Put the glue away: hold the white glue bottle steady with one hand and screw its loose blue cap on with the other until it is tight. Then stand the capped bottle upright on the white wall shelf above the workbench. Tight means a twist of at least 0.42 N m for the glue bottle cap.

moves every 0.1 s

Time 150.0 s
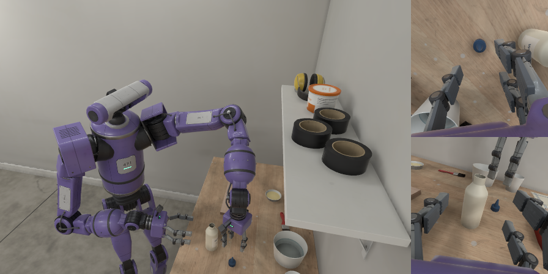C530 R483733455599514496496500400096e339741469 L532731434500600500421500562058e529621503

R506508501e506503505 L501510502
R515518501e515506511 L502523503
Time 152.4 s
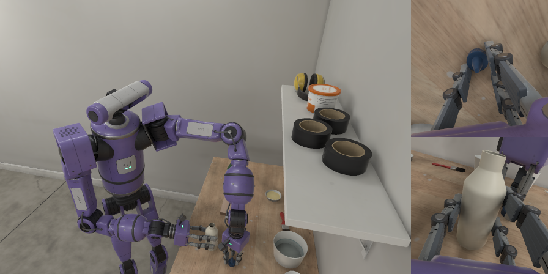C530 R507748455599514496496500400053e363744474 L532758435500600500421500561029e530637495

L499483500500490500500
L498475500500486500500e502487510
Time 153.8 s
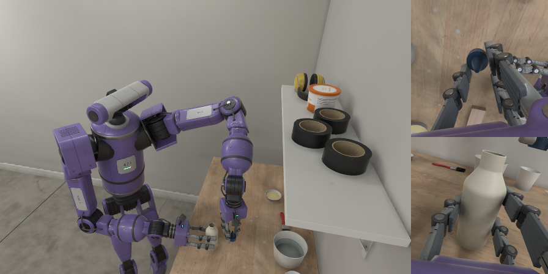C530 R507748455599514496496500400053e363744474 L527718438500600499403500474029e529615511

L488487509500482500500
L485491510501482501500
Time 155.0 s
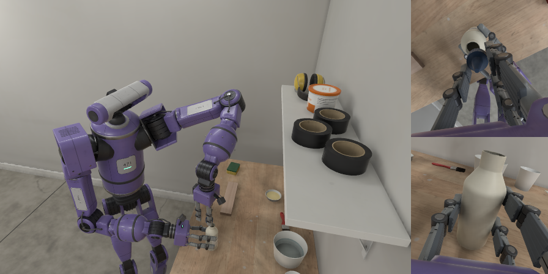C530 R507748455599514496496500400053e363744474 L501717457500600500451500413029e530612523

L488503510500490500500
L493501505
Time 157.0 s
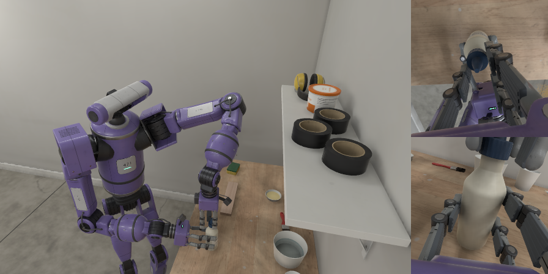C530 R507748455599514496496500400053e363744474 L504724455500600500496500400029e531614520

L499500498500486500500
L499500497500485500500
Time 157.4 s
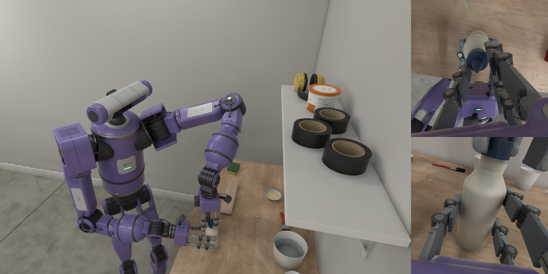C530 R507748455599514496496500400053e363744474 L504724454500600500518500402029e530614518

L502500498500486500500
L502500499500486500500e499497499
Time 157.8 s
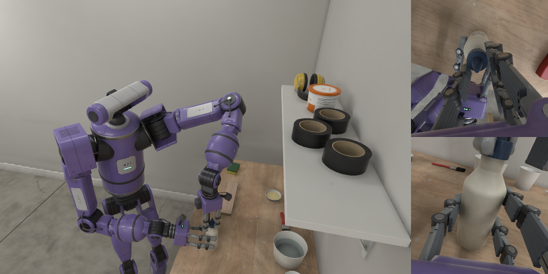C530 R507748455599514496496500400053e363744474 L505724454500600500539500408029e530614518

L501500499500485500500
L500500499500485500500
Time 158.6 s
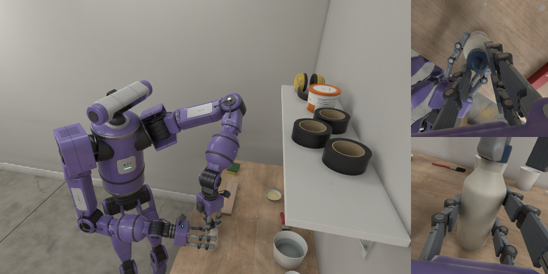C530 R507748455599514496496500400053e363744474 L505724453500600500562500422029e530614517

hold
hold
L500503500
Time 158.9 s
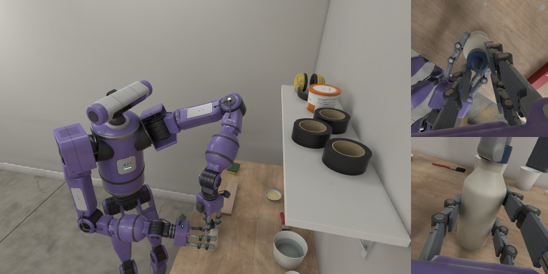C530 R507748455599514496496500400053e363744474 L505725453500600500562500422029e530614517

L500505500
L500504500500506500500
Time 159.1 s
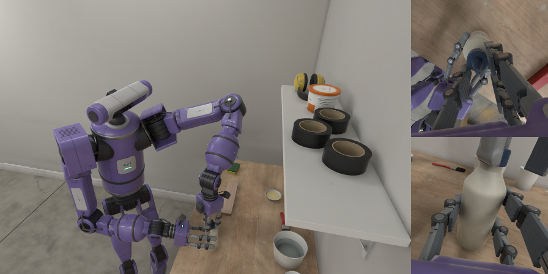C530 R507748455599514496496500400053e363744474 L505726453500600500562500422029e530614516

L499501501500513500500e499498499
L499501502500520500500
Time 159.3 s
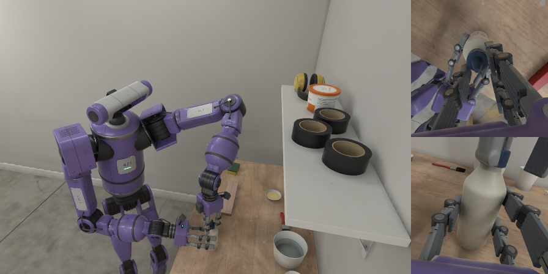C530 R507748455599514496496500400053e363744474 L505726453500600500555500416029e530614516

L499501503500526500500
L499501503500530500500
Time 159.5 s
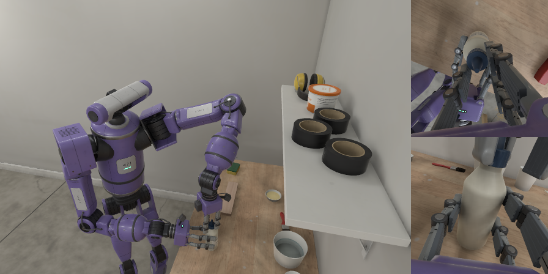C530 R507748455599514496496500400053e363744474 L504726454500600500538500407029e530614517

L499501504500533500500
L500501504500534500500e501501504
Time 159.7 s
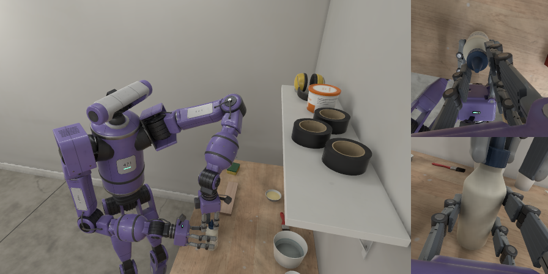C530 R507748455599514496496500400053e363744474 L504726454500600500514500401029e531615518

L500501504500534501500e501500505
L501501504500534501500e501500505
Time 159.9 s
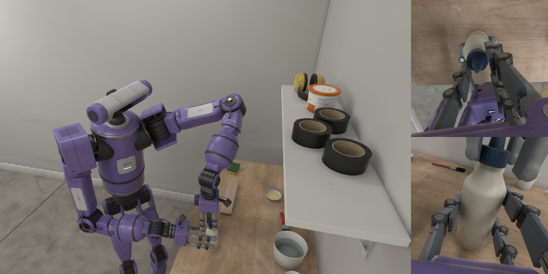C530 R507748455599514496496500400053e363744474 L504726455500600500488500401029e531615518

L501501504500534500500e501501504
L501501503500534500500e501502503
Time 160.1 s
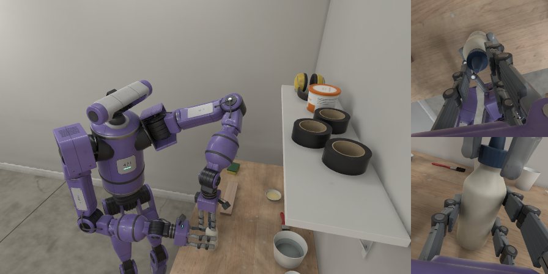C530 R507748455599514496496500400053e363744474 L504726456500600500463500407029e531615519

L502501503500534500500
L503501503500534500500
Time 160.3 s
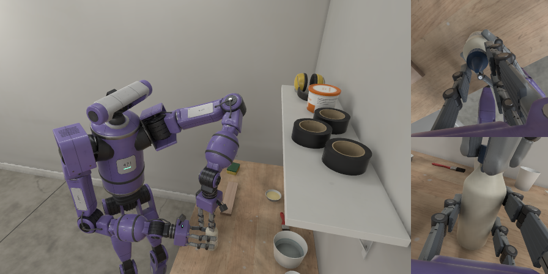C530 R507748455599514496496500400053e363744474 L505726457500600500440500420029e531615520

L503501503500534500500
L503501502500533500500e501501504
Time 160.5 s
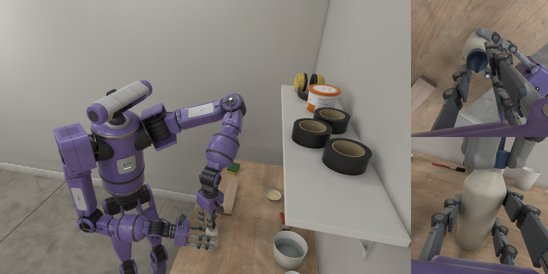C530 R507748455599514496496500400053e363744474 L505726458500600500422500438029e532616522

L503501502500533500500
L504501501500534500500
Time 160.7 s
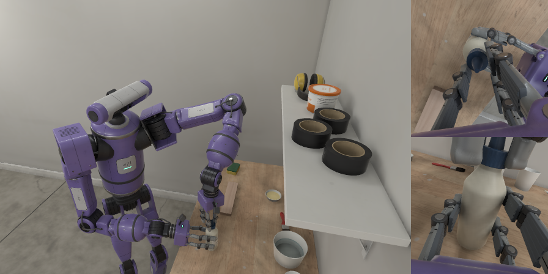C530 R507748455599514496496500400053e363744474 L506726458500600500409500459029e532616523

L504501501500534500500e500500501
L504501500500534500500
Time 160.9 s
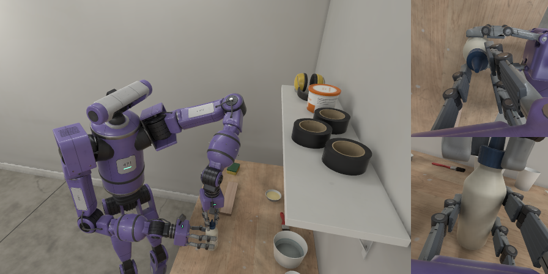C530 R507748455599514496496500400053e363744474 L507726458500600500401500484029e532616523

L504501500500534500500
L504501499500534500500
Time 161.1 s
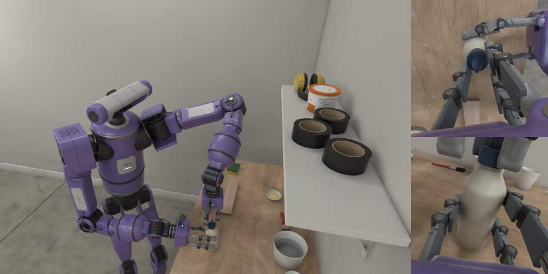C530 R507748455599514496496500400053e363744474 L508726458500600500401500510029e532617524

L504501499500534500500
L503501498500534500500e500500499
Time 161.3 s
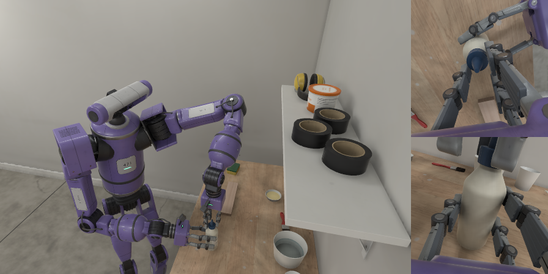C530 R507748455599514496496500400053e363744474 L509726458500600500406500535029e532618524

L503501498500533500500
L503501497500534500500
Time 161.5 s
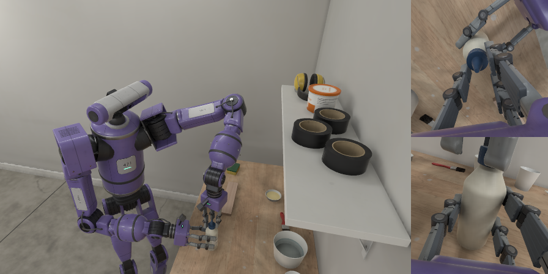C530 R507748455599514496496500400053e363744474 L510726458500600500418500558029e532617524

L503501497500534500500
L502502497500534500500e500500497
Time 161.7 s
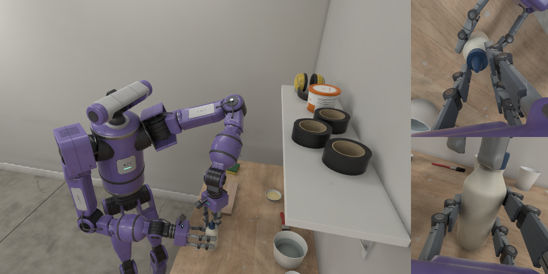C530 R507748455599514496496500400053e363744474 L510726457500600500436500577029e533618524

L502502497500534500500
L501501496500534500500
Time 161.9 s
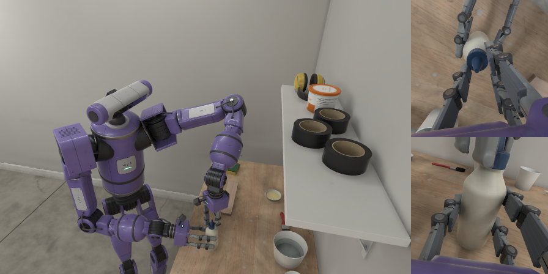C530 R507748455599514496496500400053e363744474 L511726457500600500458500591029e532618524

L501501496500533500500
L500501496500533500500e499499495
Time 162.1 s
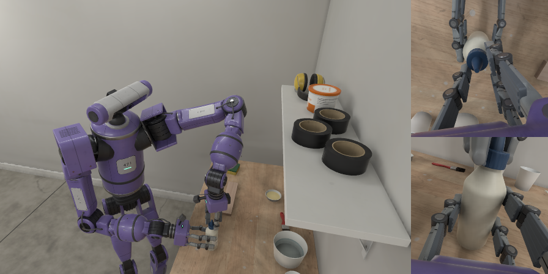C530 R507748455599514496496500400053e363744474 L511726456500600500482500598029e533619523

L500501496500534500500
L499501496500534500500
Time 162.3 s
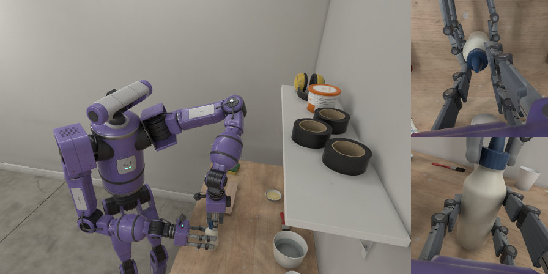C530 R507748455599514496496500400053e363744474 L511726455500600500508500600029e532618522

L499502496500534500500
L499501497500533500500
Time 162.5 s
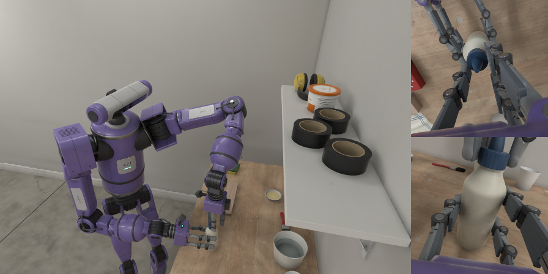C530 R507748455599514496496500400053e363744474 L511726454500600500533500594029e533619521

L498501497500530500500e500500497
L498501497500527500500
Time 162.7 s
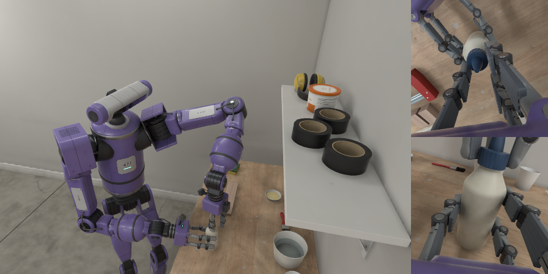C530 R507748455599514496496500400053e363744475 L511726453500600500554500584029e533619521

L498501498500525500500
L498501498500522500500
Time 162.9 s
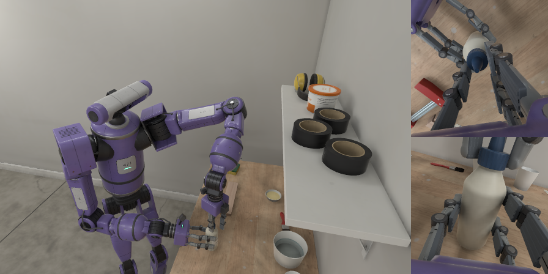C530 R507748455599514495495500400053e363744476 L510726453500600500568500574029e533620520

L498501499500520500500
L498501499500517500500
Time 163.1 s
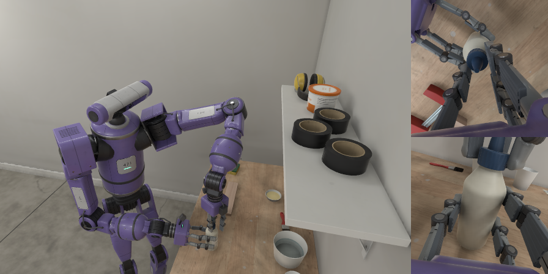C530 R507748455599514494494500400053e364744477 L510726452500600500577500564029e533620520

L499501500500513500500e499498498
L499501500500508500500
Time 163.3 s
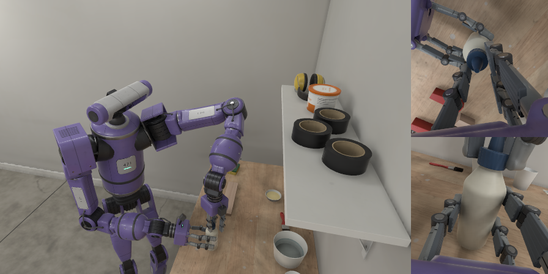C530 R507748455599514493493500400054e364744478 L510726452500600500582500558029e533620520

L499501500500505500500
hold
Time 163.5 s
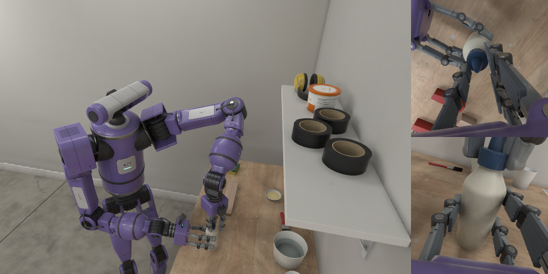C530 R507748455599514493493500400053e364744478 L510726452500600500582500557029e532619519

hold
L500501501500504500531
hold
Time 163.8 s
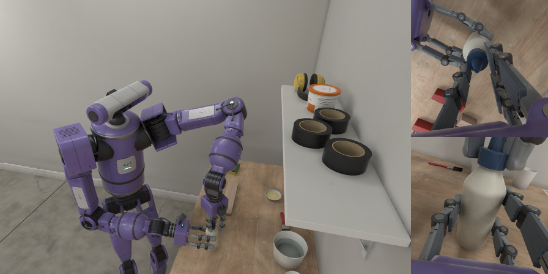C530 R507748455599514493493500400053e364744479 L510726452500600500583500556029e532619520

hold
L500501500
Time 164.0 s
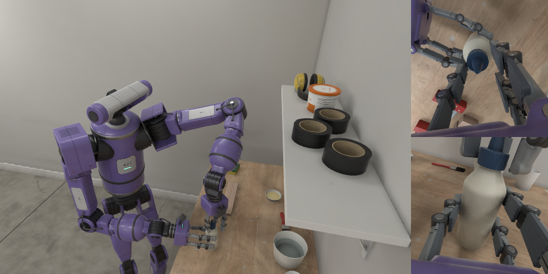C530 R507748455599514496496500400053e363744475 L510727452500600500584500555054e533620520

hold
hold
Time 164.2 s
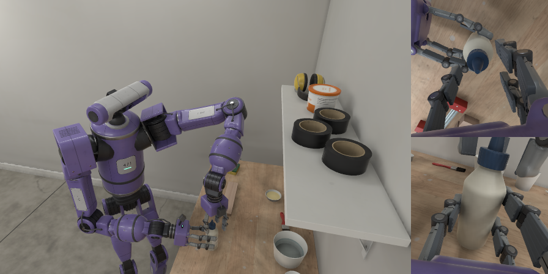C530 R507748455599514496496500400053e363744474 L510727452500600500584500554060e533620520

L500493500
L500480500
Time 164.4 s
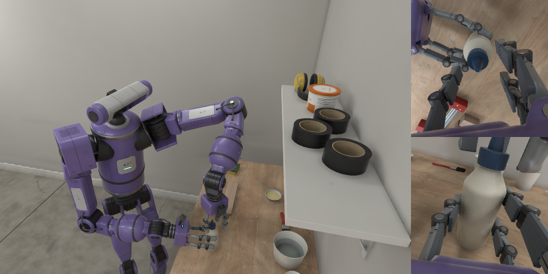C530 R507748455599514496496500400053e363744474 L510724452500600500584500554060e532619520

L501466501
L503457503500499500500
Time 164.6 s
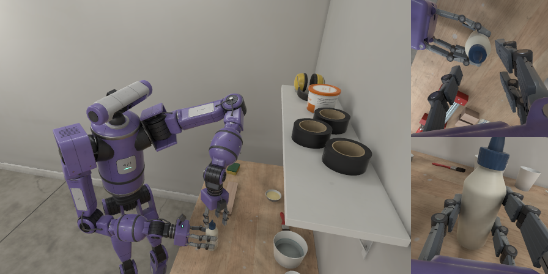C530 R507748455599514496496500400053e363744474 L510716453500600500584500554060e532617524

L508458511500498500500e496486527
L517465522501496500500
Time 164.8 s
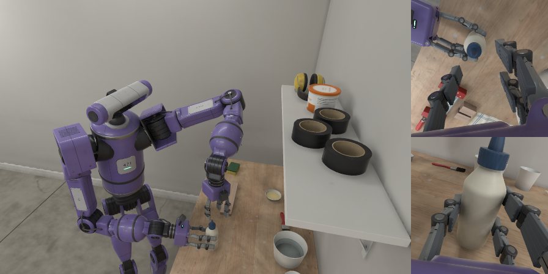C530 R507748455599514496496500400053e363744474 L512707456500600499583500555060e531614530

R500493500 L525475532501494500500
R501479500 L529483537500493500500
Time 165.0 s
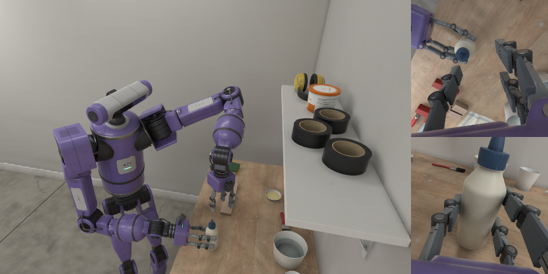C530 R507746455599514496496500400053e363744474 L518702463500600500580500560060e531614540

R502462499 L531487539500493500500
R502451499 L531488539501493500500
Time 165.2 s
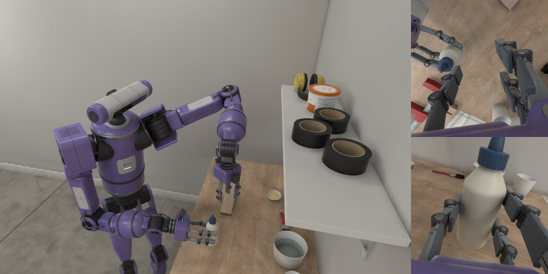C530 R507736455599514496496500400053e365744477 L524699472500600499577500564060e529616551

R504447495e520499508 L531488539501492500500
R507447491e526497500 L531488538501492500500
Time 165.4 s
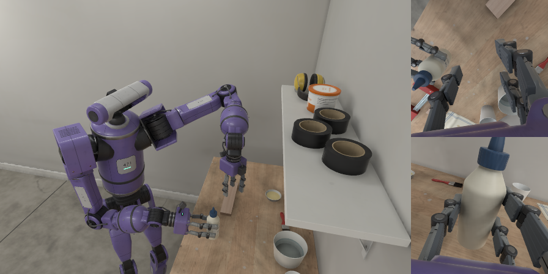C530 R508725453599514496496500400053e370744480 L531696481500600499573501568060e527619561

R510448488500501500500e531495495 L531488538501493500500
R511449487 L530488539501493500500
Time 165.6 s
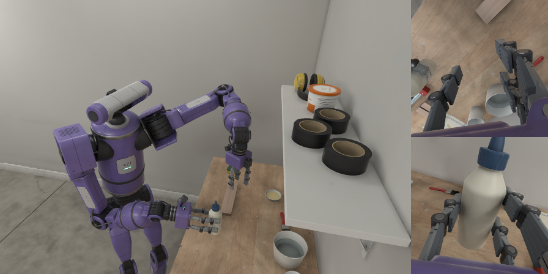C530 R511713451599515496495500400053e376743479 L538693489500600500569501572060e524621570

R511448487500502499500 L530489538500493499500
R511448486 L528490535501493499500
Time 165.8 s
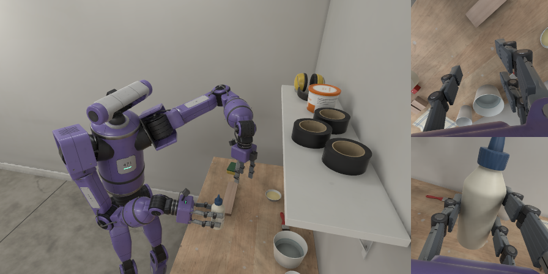C530 R513702448599514495494501400053e384741477 L544691497500600499566501576060e521624577

R511449485499502500500 L524490531501494500500e491512519
R510449484499502500500e536484475 L519492524501495500500
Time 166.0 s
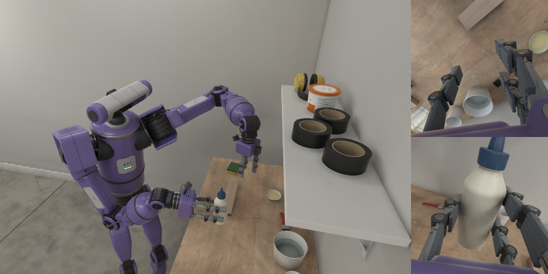C530 R515691444599515493493500400053e393738473 L549689504499600499562501578060e519627582

R510449484500503499500e532482467 L512495515
R510449483500503499500e530478461 L505499506
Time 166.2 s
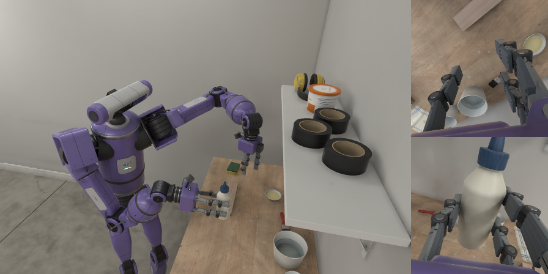C530 R518680441599514491491500400053e401734466 L551688507500600500561500579060e518629584

R510449483500503499500e528473457
R509450482500503500500e524469452 L500500499
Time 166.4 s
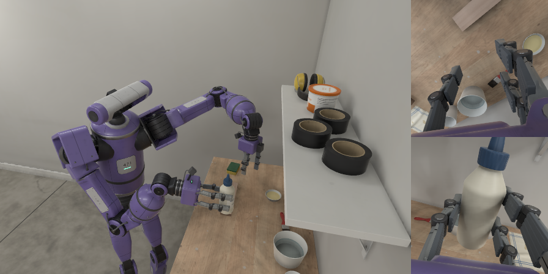C530 R520669437598514489489500401053e407728457 L551688507500600500561500579060e518629584

R509450482500504500500e526466461
R509449482500504499500e528465470 L500500500
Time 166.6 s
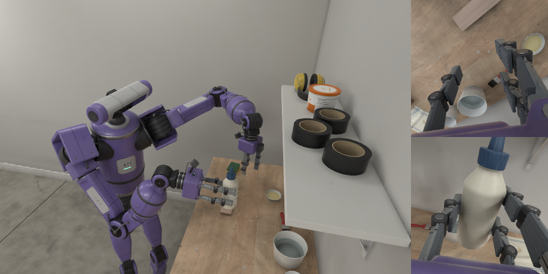C530 R522657433598515486486500401053e413720447 L551688506500600500561500579060e518629584

R509450483500504499500e523461466
R509451482499504500500e521459467
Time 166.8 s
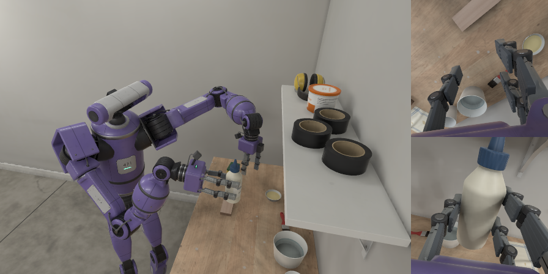C530 R524647429598514484483500401053e419712440 L551688507500600500561500579060e518629584

R508449480499504499500
R508450480500504499500e518456475
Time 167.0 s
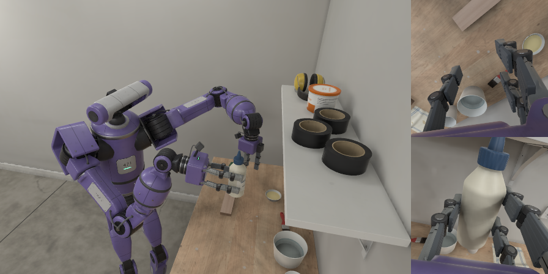C530 R526636425597514481481500402053e424702435 L551688507500600500561500579060e518629584

R508450481500505499500e512451469
R507450480500505500500e506446466
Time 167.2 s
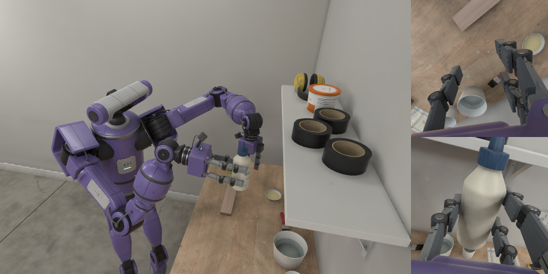C530 R528625421596514477477500403053e427691428 L551688507500600500561500579060e518629584

R507451479500505500500e501443467
R507450479500505499500e499443472
